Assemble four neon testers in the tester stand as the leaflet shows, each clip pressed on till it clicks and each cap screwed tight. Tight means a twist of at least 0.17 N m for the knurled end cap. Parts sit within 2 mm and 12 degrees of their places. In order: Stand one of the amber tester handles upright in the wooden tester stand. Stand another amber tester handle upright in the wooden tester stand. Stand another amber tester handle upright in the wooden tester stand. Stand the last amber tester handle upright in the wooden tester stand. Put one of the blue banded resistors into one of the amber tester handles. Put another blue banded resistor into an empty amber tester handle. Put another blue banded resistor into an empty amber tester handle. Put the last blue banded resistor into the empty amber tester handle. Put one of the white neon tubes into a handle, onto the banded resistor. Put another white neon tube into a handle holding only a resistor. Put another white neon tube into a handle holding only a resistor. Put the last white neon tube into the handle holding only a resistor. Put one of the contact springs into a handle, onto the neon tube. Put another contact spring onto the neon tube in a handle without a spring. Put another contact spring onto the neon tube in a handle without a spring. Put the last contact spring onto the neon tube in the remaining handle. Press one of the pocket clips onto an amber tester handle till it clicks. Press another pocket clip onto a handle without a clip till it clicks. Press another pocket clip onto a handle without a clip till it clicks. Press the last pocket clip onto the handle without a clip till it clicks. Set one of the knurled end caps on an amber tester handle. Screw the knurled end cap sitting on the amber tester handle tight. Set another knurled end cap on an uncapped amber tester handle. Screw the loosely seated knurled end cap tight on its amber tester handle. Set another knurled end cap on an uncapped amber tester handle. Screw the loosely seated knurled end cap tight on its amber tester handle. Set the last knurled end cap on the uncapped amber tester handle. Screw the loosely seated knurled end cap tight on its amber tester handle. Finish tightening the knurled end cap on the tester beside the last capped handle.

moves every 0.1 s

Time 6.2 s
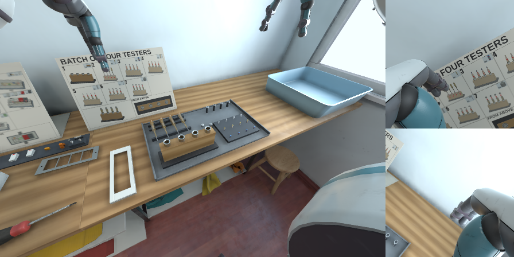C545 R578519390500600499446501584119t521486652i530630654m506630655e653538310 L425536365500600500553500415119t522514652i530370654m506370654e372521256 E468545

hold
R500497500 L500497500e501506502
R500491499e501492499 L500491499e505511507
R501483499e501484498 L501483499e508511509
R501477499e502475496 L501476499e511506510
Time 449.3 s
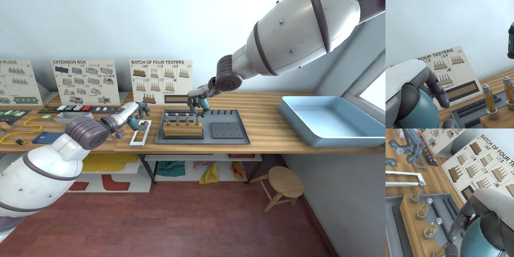C545 R506598370499600499433500575000t523543633i527570636m509556579e597472300 L447603365540580545493551414010t524464633i526420635m509446593e356612233 E500545

R500501500501514500500e516516503
R500501500500519500500e525530507
R500501500500530500500e525538511
R501500500501538499500
R500500499501546499500
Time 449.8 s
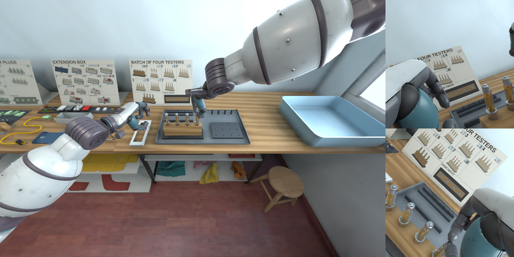C545 R506598370499600499477501597000t524543633i527570636m509556579e605484304 L446603365539580545493551414010t524464633i526420635m509446593e355612233 E500545

R499500498501553499500e459498519
R498501498500558499500e445494521
R499501499500559498500e438495521
R499501498500560498500e439500520
R499501498500560498500
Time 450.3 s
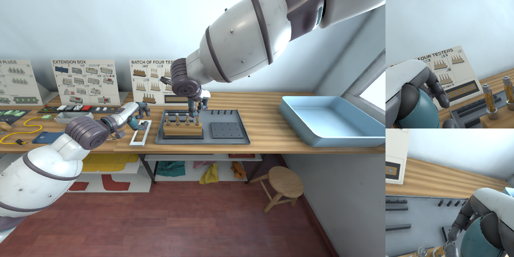C545 R507598369498600501571501571000t524543634i527570636m509556579e583483313 L447603365539580545493551414010t524464633i526420635m509446593e356612233 E500545

R498501498499557497500e458523521
R499500498499551497500e477540523
R499501499499541498500t502508496e489540519
R500501500499530499500
R500500500499520499500
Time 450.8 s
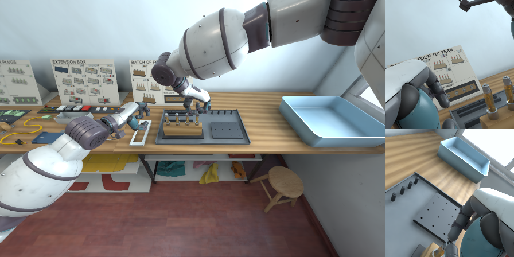C545 R506598368500600501600500505000t524543633i527570636m509556579e572497321 L447603365539580545493551414010t524464633i526420635m509446593e356612233 E500545

R500500499499512499500
R499501499499506499500
hold
hold
R500500500500501500500i501494497
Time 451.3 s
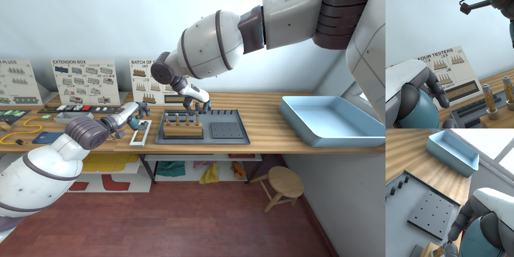C545 R506598368501600500600499497000t524543633i527570636m509556579e570499323 L447603365540580545493551414010t524464633i526420635m509446593e356612233 E500545

R500501500500504500500t501504499i501497499
R500501500500505500500t500499500i500500499
R500501500500502500500i500501500
R500501500500495500500
R501500500500485500500t500498500i500502500
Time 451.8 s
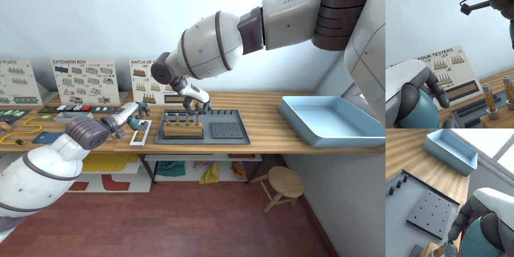C545 R506599368501600500600499498001t524542633i527571636m509556579e570500323 L447603365540580545493551414010t524464633i526420635m509446593e356612233 E500545

R501499500500475500500t500497500i499504500m500500501
R501499501500463500500i499505500m500499503e520485491
R501499501500453500500t500499500m500498508
R501499501501446501500m500498509e538485485
R502500501500443501500t500501500m500500508e548488482
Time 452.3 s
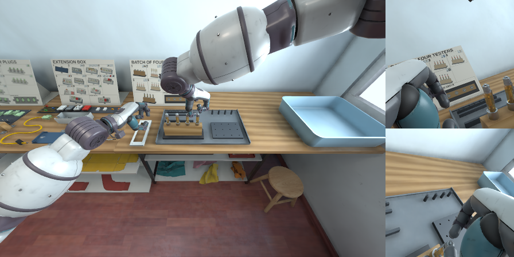C545 R507599369501600500575499566005t524539633i526576636m509553588e581494318 L447603365540580545493551414010t524464633i526420635m509446593e356612233 E500545

R501500502500441501500m500501506
R501499502500441501500e559501478
R500500501501442502500e559505476
R500499501501444502500m500500501e553506476
R500500501500450502500
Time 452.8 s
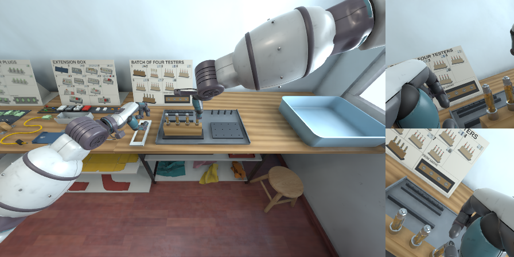C545 R506599370502600500484500599005t524540633i526577636m509554592e606493308 L447603365540580545493551414010t524464633i526420635m509446593e356612233 E500545

R500500501500457502500e532505483
R499500501499461502500e516494487
R499500501499466502500e506490491
R499498502499472502500
R500500501499476502500
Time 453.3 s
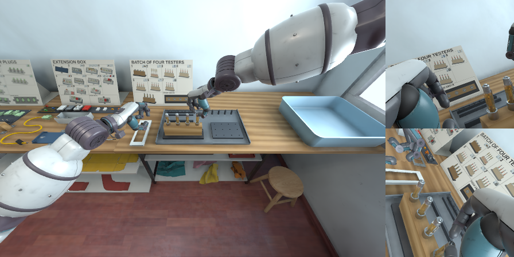C545 R506598370501600500431501572005t524540633i526577636m509554593e614491303 L447603365540580545493551414010t524464633i526420635m509446593e356612233 E500545

R500499502500477502500e517527501
R500500502500476501500e525546503
R500501501499474501500e527563505
R500500501499472501500
R500501501499471501500
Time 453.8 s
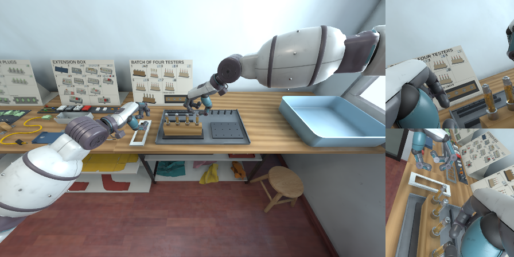C545 R505598370500600500406500535005t524540633i526577636m509554593e623512304 L446603365539580545493551414010t524464633i526420635m509446593e355612233 E500545

R499500501499469501500
R499501500499465500500
R498500500499460500500e479532519
R498501499499455500500
R498500499499449499500e458519527
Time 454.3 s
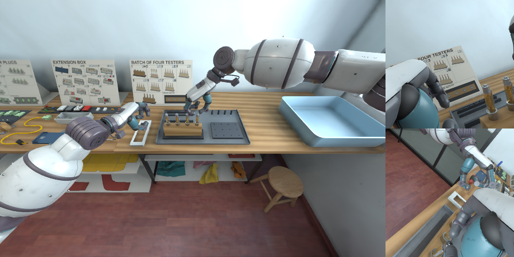C545 R505598370499600500405499468005t524540633i526577636m509554593e617530312 L447603366539580545493551414010t524464633i526420635m509446593e356612233 E500545

R498502498499444499500
R497499499499442499500e441507530
R498501498498441498500e438499527
R498499498499441497500e440490522
R499500498500443497500e445490518
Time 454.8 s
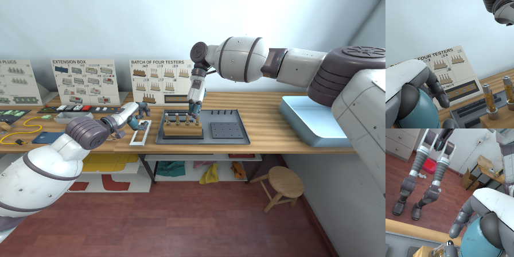C545 R504598369498600500477499403005t524540633i526577636m509554593e592533324 L447603365539580545493551414010t524464633i526420635m509446593e356612233 E500545

R500499498500448497500e455487512
R500499498500457497500e464476507
R500499498500468497500e472472504
R500499499500478498500
R500500500500486499500e489489501
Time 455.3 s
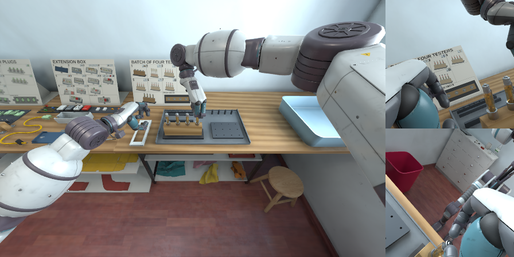C545 R505598368500600499535499406005t524540633i526577636m509554593e577524327 L447603365540580545493551414010t524464633i526420635m509446593e356612233 E500545

R501500500500492499500e493490500
hold
hold
hold
hold
Rt500501500i500499500
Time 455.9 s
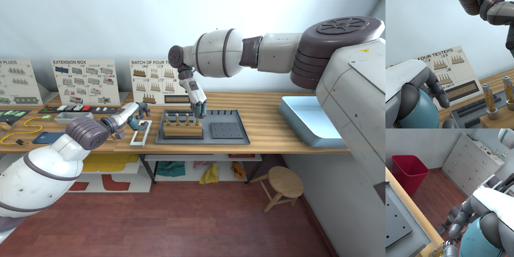C545 R505599368501600499541499409005t524540633i526577636m509554593e575522327 L447603366540580545493551414010t524464633i526420635m509446593e356612233 E500545

Rt500504500i500495500
R500500501t500505500i501495500
Rt500504500i501495500
Rt500503500i501495500
Rt500500499i500498499
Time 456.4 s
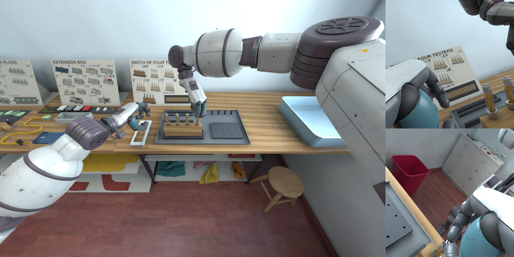C545 R505598369501600499541499409000t524544634i527571637m509554593e575522327 L447603366540580545493551414010t524464633i526420635m509446593e356612233 E500545

Rt501503497i501496497m500500498
Rt501506496i501495496m500499496
Ri501494497
R500500500500507500500t501508497i501493497m500500496
R499500500500515500500m500500496e506502499
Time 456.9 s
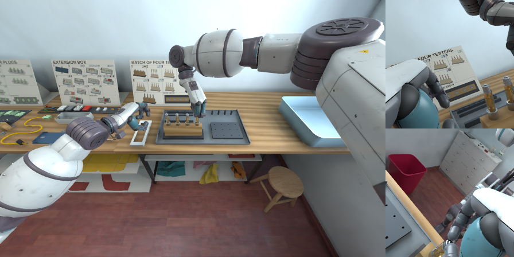C545 R505599369501600499536499407000t524544633i527571636m509554587e575523327 L447603366540580545493551414010t524464633i526420635m509446593e356612233 E500545

R500500500500527500500m500500496
R500500501500538500500m500500496e521502496
R501500502500548501500
R501500502500555501500i501493496m500500496e544500488
R501500502500559501500
